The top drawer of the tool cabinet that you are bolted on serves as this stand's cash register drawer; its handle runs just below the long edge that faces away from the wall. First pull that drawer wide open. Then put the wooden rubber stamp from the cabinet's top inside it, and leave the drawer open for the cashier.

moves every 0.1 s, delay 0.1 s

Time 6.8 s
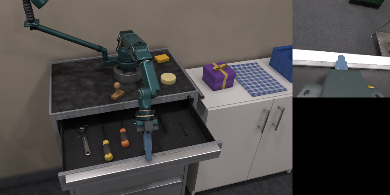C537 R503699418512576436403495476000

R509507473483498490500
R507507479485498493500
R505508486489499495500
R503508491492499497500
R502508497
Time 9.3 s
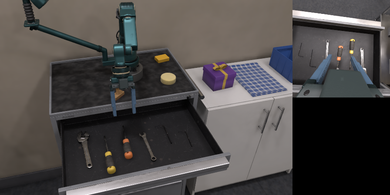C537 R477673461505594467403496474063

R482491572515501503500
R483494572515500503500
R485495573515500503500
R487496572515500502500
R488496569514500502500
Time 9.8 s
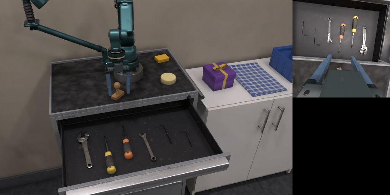C537 R471669489502599486403498474063

R490497559512500502500
R492498547510500501500
R495499530
hold
R499500506
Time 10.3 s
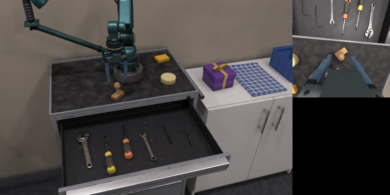C537 R468668509500600499403500474063

hold
hold
hold
R499508500
R499517501
R499527501
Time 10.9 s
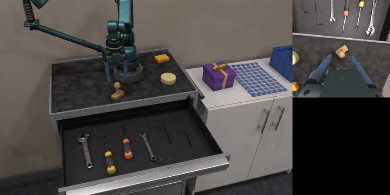C537 R468669510500600500403500474063

R499532501
R499530501
R499524501
R500515501
R500508500
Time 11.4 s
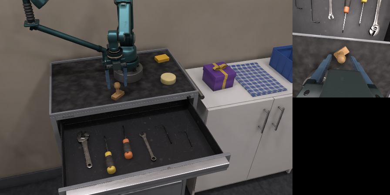C537 R467680510501600500403501474063

R500503500
R500501500500500501460
R500500500500500501460
R500500500500500500460
R500500500500500500466
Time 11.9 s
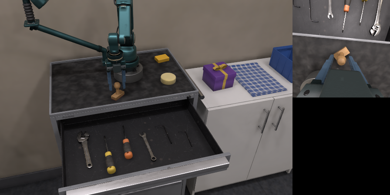C537 R467682510500600500403500474029

hold
hold
hold
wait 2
R500488500
R501477499500499500500
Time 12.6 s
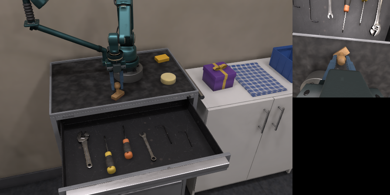C537 R467681510500600500403500474028

R509466492500496500500
R519463483500491500500
R532472472500485500500
R543483463500480500500
R550494457500477499500
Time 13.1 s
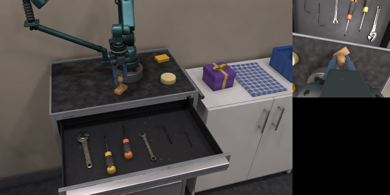C537 R475670503499600500408499462028

R554499454500475499500
R555503453500475499500
R554506454499474499500
R552514456499474499500
R548524458499474499500
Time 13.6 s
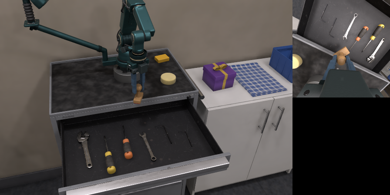C537 R495670485499600501426500433028

R542538463500476499500
R536549469499477499500
R528558476499480499500
R522561481499482499500
R515555486499486499500
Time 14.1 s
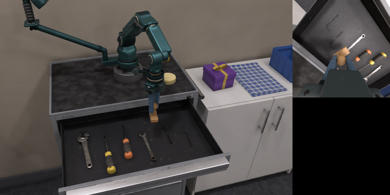C537 R509688473499600500449500414028

R511544490500489499500
R506528494
hold
hold
R500501499499499500500
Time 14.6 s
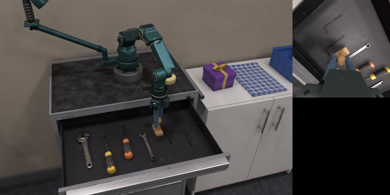C537 R512700471500600500457500410028

hold
hold
R500500500500500500500
R500502500
R500509500
R500517500
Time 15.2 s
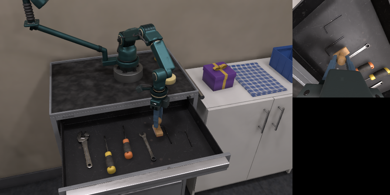C537 R512700471500600500458500409028

R500523500
R500523500
R500519500
R500513500
R500508500
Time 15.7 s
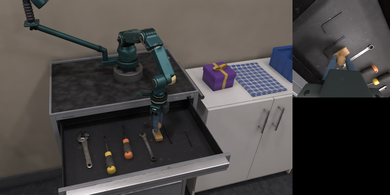C537 R512708471500600500458500409028

hold
hold
hold
R500501500500500500534
hold
hold
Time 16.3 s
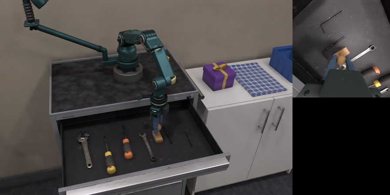C537 R512709471500600500458500409052

hold
R500494500500500500518
R500484500
R500468500
R500453500
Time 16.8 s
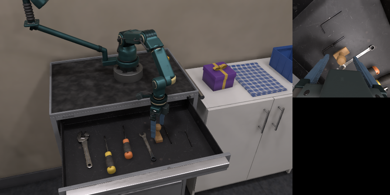C537 R512707471500600500458500409080

R500442500
R500437500
R500441500
R500451501
R499466501
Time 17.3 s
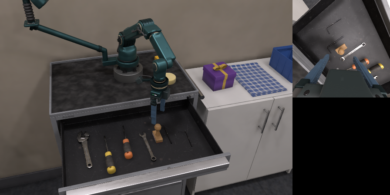C537 R512685470500600500458500409080

R500481501
hold
R500497500
hold
hold
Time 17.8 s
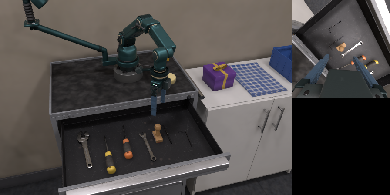C537 R512678471500600500458500409080

hold
hold
hold
hold
hold
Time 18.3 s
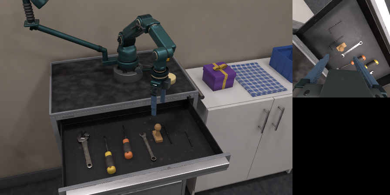C537 R512678471500600500458500409080

hold
hold
hold
hold
hold
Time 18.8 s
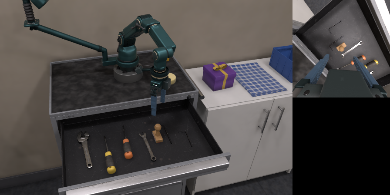C537 R512678471500600500458500409080

done
